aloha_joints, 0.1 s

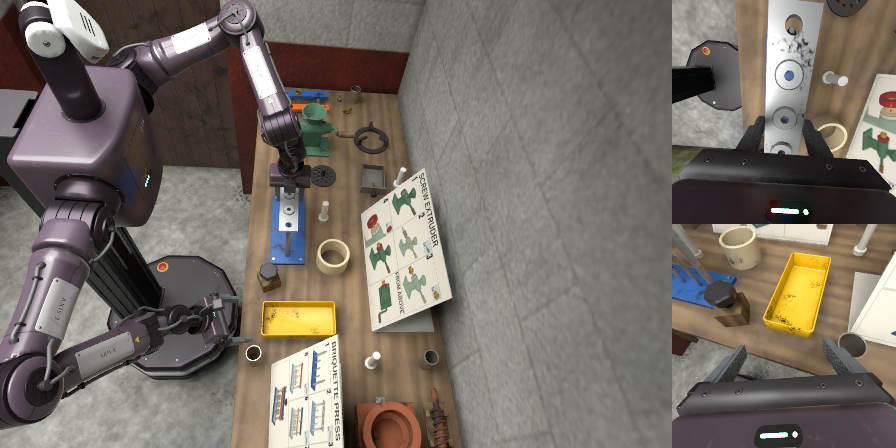R joints -5 99 -62 136 22 -21 -115, 350 -269 76, 65 27 -71, 37 -93 0, 110. L joints 114 19 -116 99 -69 20 79, 472 58 200, 0 0 -100, 100 0 0, 54. Torso joints 759. Base. Camera 467 -654 1162, 12 54 -83, 99 -4 12
[1.994, 0.326, -2.025, 1.726, -1.202, 0.346, 1.372, 0.49, -0.079, 1.735, -1.077, 2.366, 0.376, -0.368, -2.003, 1.00, 0.759, 0.000, 0.000, 0.000]

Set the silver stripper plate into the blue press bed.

[1.977, 0.325, -2.033, 1.722, -1.192, 0.329, 1.370, 0.40, -0.079, 1.734, -1.077, 2.366, 0.375, -0.368, -2.003, 1.00, 0.759, 0.000, 0.000, 0.000]
